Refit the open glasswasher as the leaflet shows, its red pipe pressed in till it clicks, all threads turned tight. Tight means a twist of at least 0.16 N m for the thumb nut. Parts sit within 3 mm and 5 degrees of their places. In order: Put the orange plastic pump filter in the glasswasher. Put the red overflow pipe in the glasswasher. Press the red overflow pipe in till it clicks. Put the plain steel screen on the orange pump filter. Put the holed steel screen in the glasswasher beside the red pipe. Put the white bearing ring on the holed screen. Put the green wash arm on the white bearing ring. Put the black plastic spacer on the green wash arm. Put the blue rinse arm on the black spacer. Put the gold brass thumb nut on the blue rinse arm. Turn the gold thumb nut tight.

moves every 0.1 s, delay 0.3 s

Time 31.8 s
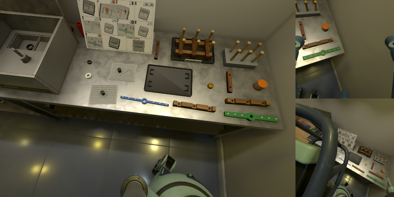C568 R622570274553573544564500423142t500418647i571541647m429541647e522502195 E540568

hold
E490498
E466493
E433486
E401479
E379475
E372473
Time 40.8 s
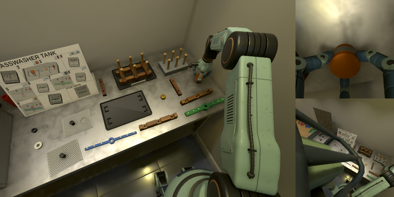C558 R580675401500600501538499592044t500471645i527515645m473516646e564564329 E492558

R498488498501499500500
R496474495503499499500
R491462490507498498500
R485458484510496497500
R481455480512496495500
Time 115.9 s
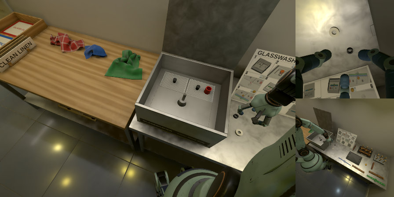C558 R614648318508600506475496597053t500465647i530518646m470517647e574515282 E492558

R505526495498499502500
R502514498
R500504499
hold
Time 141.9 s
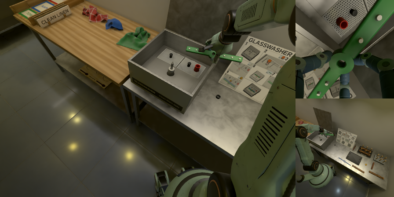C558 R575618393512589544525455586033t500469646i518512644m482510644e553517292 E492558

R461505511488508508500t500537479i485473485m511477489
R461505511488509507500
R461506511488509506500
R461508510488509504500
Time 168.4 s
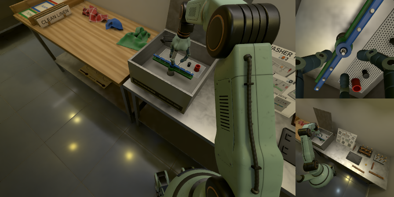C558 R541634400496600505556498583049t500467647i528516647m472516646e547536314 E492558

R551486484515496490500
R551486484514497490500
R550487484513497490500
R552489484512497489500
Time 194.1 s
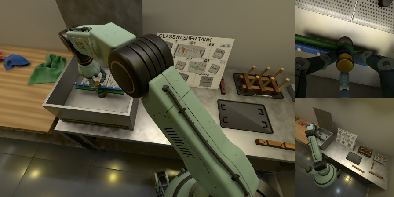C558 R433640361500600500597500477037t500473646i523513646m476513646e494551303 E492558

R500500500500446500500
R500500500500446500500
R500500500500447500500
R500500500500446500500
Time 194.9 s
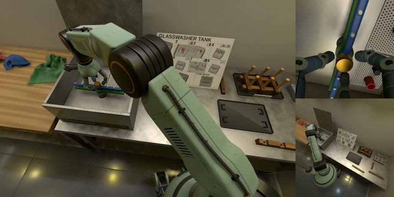C558 R433640361500600500518500598041t500471646i525514646m475515647e494551303 E492558

R500500500500447500500
R500500500500446500500
R500500500500446500500
R500500500500446500500
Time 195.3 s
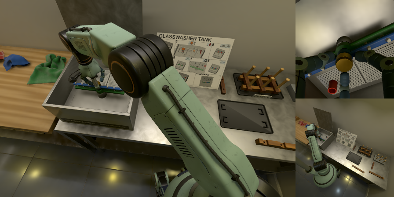C558 R433640361500600500441500581041t500471646i525514646m475515647e494551303 E492558

R500500500500446500500
R500500500500446500500
R500500500501446500500
R500500500501446500500
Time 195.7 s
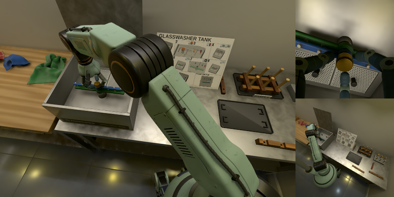C558 R433640360500600500401500512041t500471646i525514646m475515647e494551303 E492558

R500500500500446499500
R500500500500446499500
R500500500500446500500
R500500500500446500500
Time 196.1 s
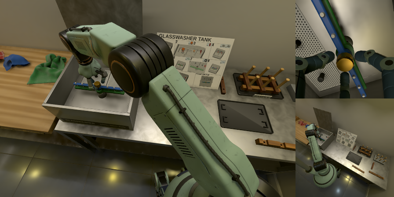C558 R433640361500600501423500436041t500471646i525514646m475515647e494551303 E492558

R500500500500446500500
R500500500500446500500
R500500500500450500500
R500500500500469500500
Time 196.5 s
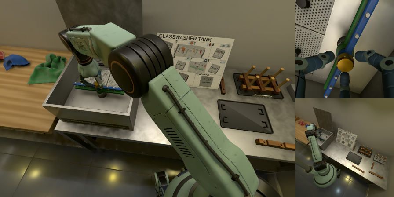C558 R433640361500600500495501400041t500471646i525514646m475515647e493551303 E492558

hold
R500500500500498500500
hold
hold
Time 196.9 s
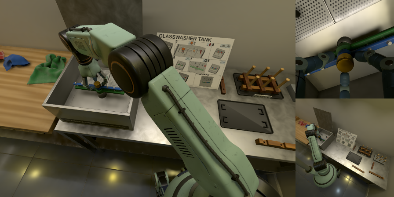C558 R433640361500600500550500414041t500471646i525514646m475515647e494551303 E492558

R500500500500501500500t500505500i496498500m504497500
R500500500500502500500
R500500500500502500500t500505500i496498500m505497500
R500500500500506500500t500504500i496498500m504498500
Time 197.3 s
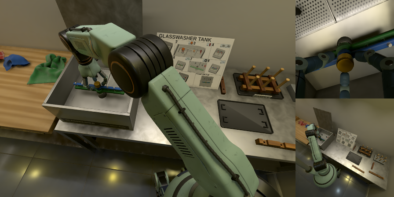C558 R433640361500600500551500414041t500472646i525514646m475515647e494551303 E492558

R500500500500524500500t500503499i497498499m504498498
R500500500500543500500t500510496i487493494m514492493
R500500500500552500500t500517492i479488488m522487487
R500500500500554500500t500521489i473486483m526484483
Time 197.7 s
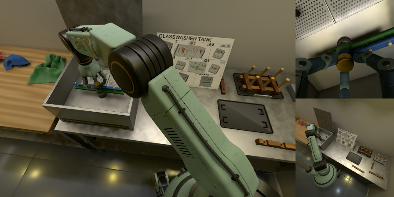C558 R433640361500600500542500409030t500478647i520512646m480512647e494551303 E492558

R500499500500554500500
R500499500500554500500m523484485
R500499500500554500500t500519490i474488485
R500499500500555500500
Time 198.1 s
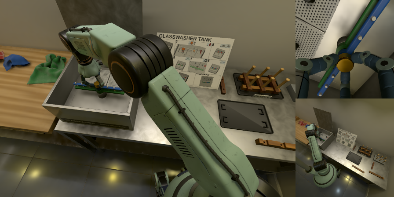C558 R433640360500600500467500406025t500480645i519509645m483511645e494551303 E492558

R500499500500554500500
R500499500500554500500
R500499500500555500500
R500499500500555500500i474489485m522484485
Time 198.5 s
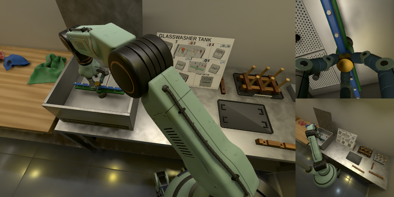C558 R433640360500600500409500459025t500480645i519509645m483511645e494551303 E492558

R499499500500554500500
R499499500500554500500
R500499500501554501500
R500499501501555501500
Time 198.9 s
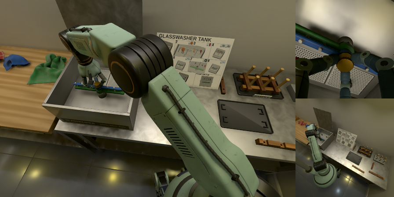C558 R433640360500600500408500540025t500480645i519509645m483511645e493551303 E492558

R500499501500554500500
R500499501500554500500
R500499501500555500500
R500499501500554501500
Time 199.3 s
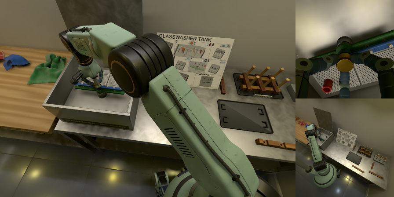C558 R433640360500600501466499594025t500480645i518509645m483510645e494551303 E492558

R500499501500554501500
R500499501500555500500
R500499501500555500500
R500499501500555500500
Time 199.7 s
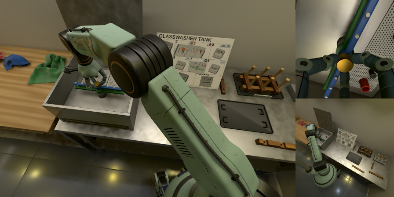C558 R433640360500600500544500590025t500480645i518510645m482510645e494551303 E492558

R500499501500554500500
R500499501501555500500
R500499500501555500500
R500499500500550500500
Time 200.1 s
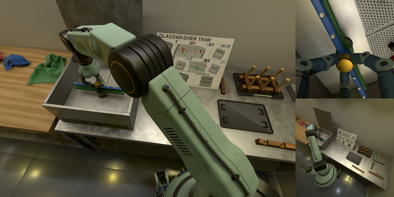C558 R433640360500600500596500528025t500480645i518510645m482510645e494551303 E492558

R500499500500531500500
R500499500500511500500
hold
Rt500517492i478490488m520486488
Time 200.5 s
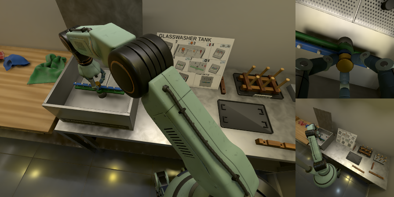C558 R433640360500600500589500455025t500480645i518510645m482510645e494551303 E492558

Rt500510496i486494494m513491494
R500499500500499500500t500504498i495498498m505497498
R500499500500498500500t500499500i501500500m499500500
R500500500500498500500t500497500i502501500m498501500
R500500500500495500500t500496500i504502500m496502500
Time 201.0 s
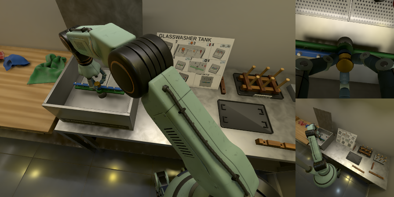C558 R433640360500600500587500451026t500480646i518510646m481510646e494551303 E492558

R500500500500476500500
R500500500500456500500t500497500
R500500500500448500500t500497500i502501500m498501500
R500500500500447500500i502501500m498501500
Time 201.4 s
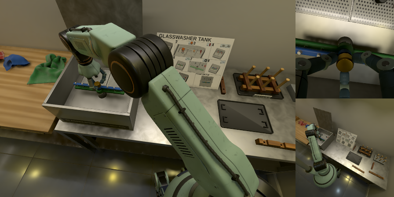C558 R433640360500600500591500459033t500476646i521512646m478512646e494551303 E492558

R500500500500446500500t500498500m498501500
R500500500500445500500t500498501i501501501
R500500500500446500500
R500500500500446500500m500501500
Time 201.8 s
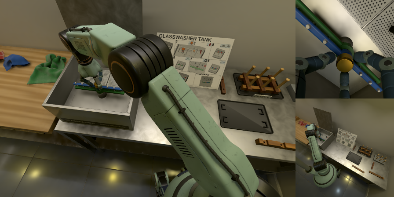C558 R433640360500600500594500535039t500473646i524513646m476513646e494551303 E492558

R500500500500445500500
R500500500500446500500
R500500500500446500500
R500500500500446500500
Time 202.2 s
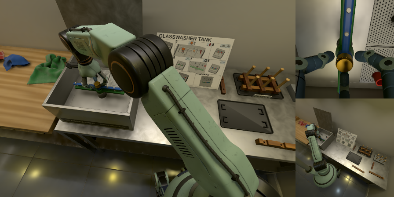C558 R433640360500600500538500592041t500471647i525514647m475514646e494551303 E492558

R500500500500446500500
R500500500500446500500
R501500500500446500500
R501500500500446500500
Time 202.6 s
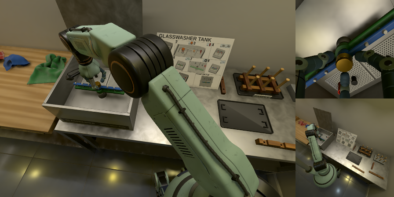C558 R433640360500600500459499591041t500471647i525514647m475515646e494551303 E492558

R500500500500446499500
R500500500501445499500
R499500500500446500500
R500500500500446500500
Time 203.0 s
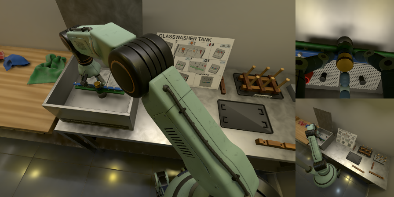C558 R433640360500600500405500532041t500471647i525514647m475515646e494551303 E492558

R500500500500446500500
R500500500500446500500
R500500500500446500500
R500500500500446500500
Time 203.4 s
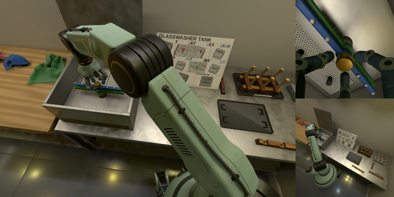C558 R433640360500600501412500452041t500471647i525514647m475515646e494551303 E492558

R500500500500446500500
R500500500500446500500
R500500500500445500500
R500500500501449500500
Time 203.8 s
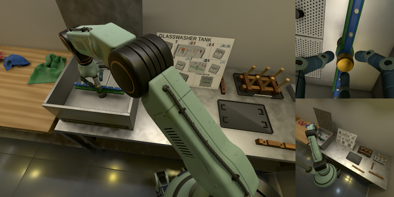C558 R433640360500600500474500404041t500471647i525514647m475515646e494551303 E492558

R500500500501469500500
R500500500500489500500
hold
hold
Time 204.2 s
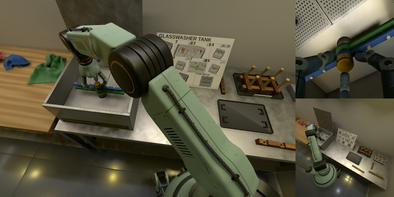C558 R433640360500600501547501412041t500471647i525514647m475515646e494550303 E492558

R500500500500502500500t500505500i495497500m504498500
hold
R500500500500502500500t500505500i495497500m504498500
R500500500500506500500t500504500i497498500m504497500
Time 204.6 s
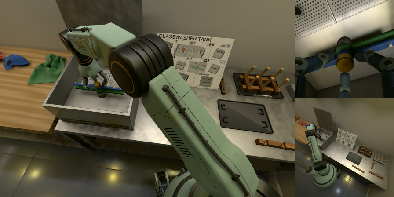C558 R433640360500600501551501414041t500471647i525514647m475515646e494551303 E492558

R500500500500524500500t500503499i496498498m503498499
R500500500500543500500t500510496i486492493m512492494
R500500500500552500500t500514494i481489490m517490491
R500500500500553500500t500516493i478489488m519488489
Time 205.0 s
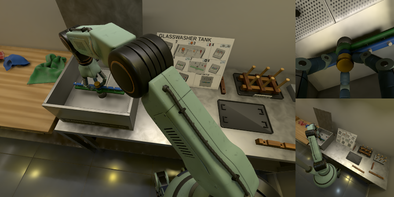C558 R433640360500600501542501409030t500477647i520511647m480512646e494551303 E492558

R500499500500554500500t500517492i477488487m521487488
R499499500500554500500t500516492m520488488
R499499500500555500500t500515493i479489488m519488489
R500499501500554501500t500514493i480490489m517489490
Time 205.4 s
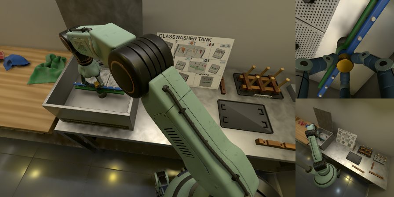C558 R433640360500600501467501406025t500480646i518510646m482511645e494551303 E492558

R500499501500554501500
R499499501500554500500t500513494i480491490m516489491
R499499501500555500500
R500499501500555500500
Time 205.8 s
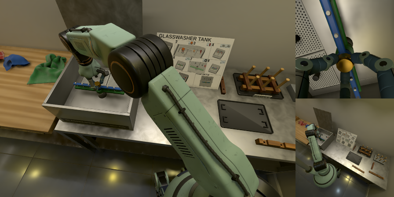C558 R433640360500600501409500459025t500480646i518509646m482511645e494551303 E492558

R500499501500554500500
R500499501500554500500
R500499501500555501500
R500499501501555501500
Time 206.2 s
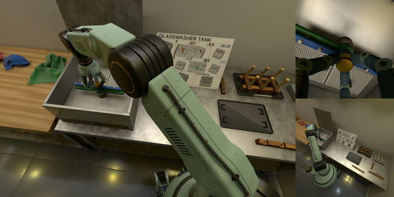C558 R433640360500600500408500539025t500479646i518509646m482511645e493551303 E492558

R500499501501554500500
R500499501500554500500
R500499501500554500500
R501499501500554500500
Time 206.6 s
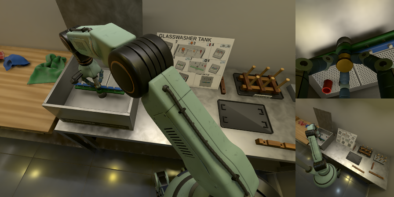C558 R433640360500600501466499594025t500479646i518509646m482510645e494551303 E492558

R500499500500554500500
R500499500500554500500
R500499500500555500500
R501499500501554500500i482491490m517491491
